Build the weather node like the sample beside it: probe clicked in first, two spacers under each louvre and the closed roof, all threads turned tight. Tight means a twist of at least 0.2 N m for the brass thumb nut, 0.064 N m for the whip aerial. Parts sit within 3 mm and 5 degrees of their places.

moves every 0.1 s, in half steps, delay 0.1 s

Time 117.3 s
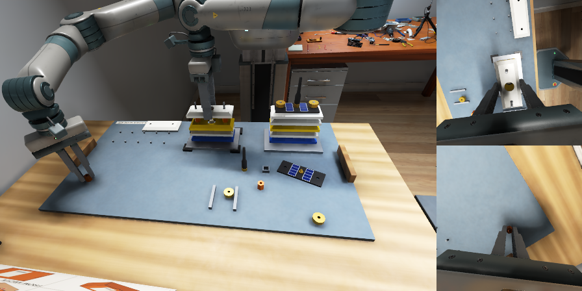C540 R393616364500600500420500440015e391537449 L486592400500600500516500599057e568523380

L501532502
L501518502
R503496503498500501504 L501508504500500500513
R503486503 L503502501
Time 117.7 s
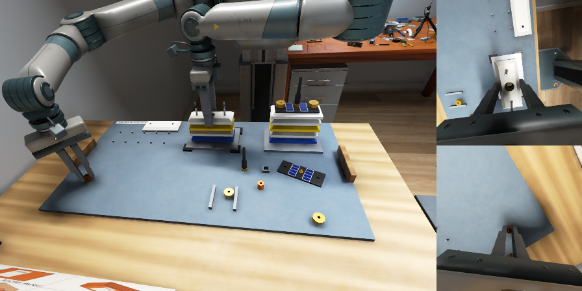C540 R393616364500600501420500440015e391537448 L486597400500600500516500599057e568527380

R503474503 L503500501
R505454502
R516442507500502500500 L503494501
R545436521500504500500 L503474501
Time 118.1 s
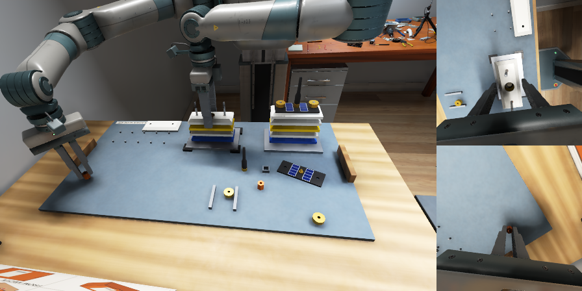C540 R393612364499600500420499440015e390535449 L486598400500600500516500599070e568527380

R579438536500508500500 L504446500
R606442551500510500500 L509414490498498501500e510446498
R621442558502512499500e488478518 L518396476498494501461e519434495
R629442559501512497500 L531398453500488500500e536438492
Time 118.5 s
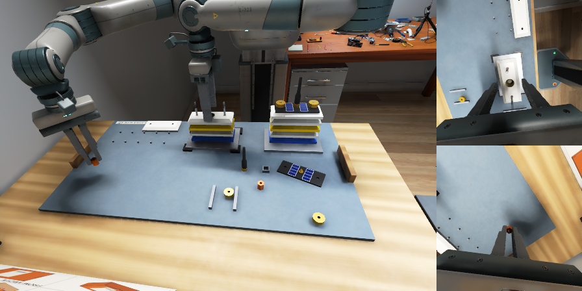C540 R402604368499600499418498443015e388532453 L486592399500600500516500599070e569523380

R631440560501512497500 L543414434500482500500e549454489
R631444560501512497500 L557450411500478500500e563474486
R631444560502514499500 L563480398500474500500
R631444560502514499500 L568510387500472500500
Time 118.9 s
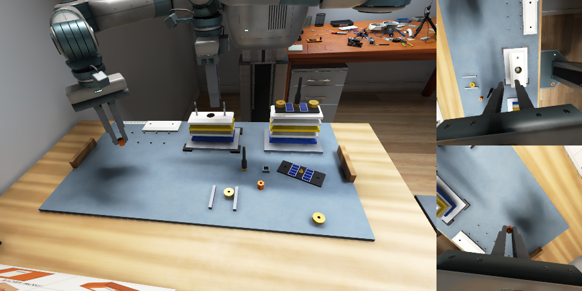C540 R424594378499600499414498449015e387528455 L493578388500600500506500600031e576515378

R631442560502514499500 L568530387500472500500
R629444561502512499500 L568542389500472500500
R632442562501512497500 L568546389500474500500
R632442562501512497500 L568546389498474501500
